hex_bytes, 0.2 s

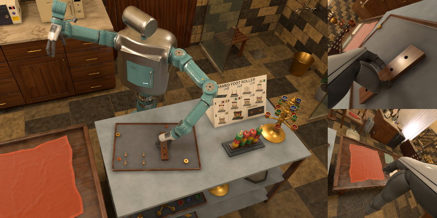R -526 966 1266, 0 100 0, -35 0 -94, 96, tips 15 -12 123, 21 106 124, 4 106 125. L 100 1454 980, 0 100 0, 100 0 8, 35, tips 15 -22 124, 24 -73 125, 7 -73 125. Base. Camera 2281, 5 75 66, 100 -7 0

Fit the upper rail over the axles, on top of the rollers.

800800800800800800000800800800800800800800800800800800800800800800C8A7EE8688438087BE8158017C2817800800800
